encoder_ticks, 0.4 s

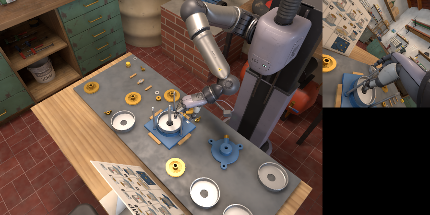R joints 121 18 57 110 -121 -92 129, 535 -46 1029, 35 -18 -92, 74 -55 38, 34, tips 13 5 105, 13 66 106, 5 37 62, -9 34 56. Torso joints 785. Base. Camera 938 305 1755, -41 -47 -78, -73 68 -3
3420,2251,2702,3300,673,1004,3512,34,13,5,105,13,66,106,5,37,62,-9,34,56,785,0,0,2048

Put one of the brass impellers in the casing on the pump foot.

3261,2152,2770,2985,702,1143,3519,19,13,18,105,13,61,106,5,37,62,-9,34,56,785,0,0,2048
